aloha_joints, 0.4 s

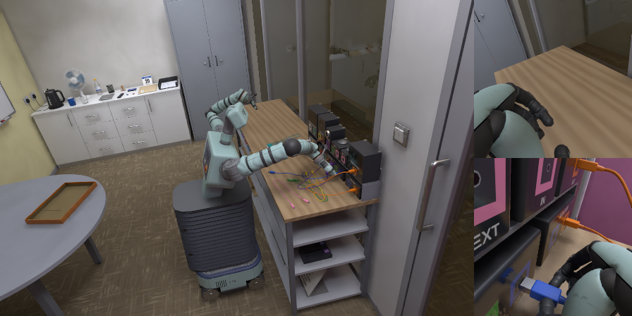R joints 130 47 -120 90 -136 97 -36, 687 -215 30, 55 -1 -84, -2 -100 0, 5, tips 14 26 91, 15 49 92, 6 38 52. L joints 141 129 -84 131 -156 132 -114, 423 483 241, 52 -5 -85, -10 -100 0, 15, tips 14 -20 91, 14 -59 92, 6 -36 62. Torso joints 94. Base. Camera 15 -1529 1013, 9 87 -49, 98 -18 -13
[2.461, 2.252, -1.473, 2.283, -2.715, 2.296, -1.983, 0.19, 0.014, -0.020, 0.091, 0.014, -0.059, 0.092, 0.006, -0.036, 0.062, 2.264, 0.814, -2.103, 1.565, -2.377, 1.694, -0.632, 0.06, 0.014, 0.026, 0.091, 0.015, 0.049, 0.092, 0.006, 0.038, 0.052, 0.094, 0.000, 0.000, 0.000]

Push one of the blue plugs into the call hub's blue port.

[2.461, 2.252, -1.473, 2.283, -2.715, 2.296, -1.982, 0.19, 0.014, -0.020, 0.091, 0.014, -0.059, 0.092, 0.006, -0.036, 0.062, 2.257, 0.806, -2.101, 1.540, -2.372, 1.688, -0.645, 0.00, 0.016, 0.041, 0.083, 0.018, 0.033, 0.081, 0.006, 0.038, 0.052, 0.094, 0.000, 0.000, 0.000]
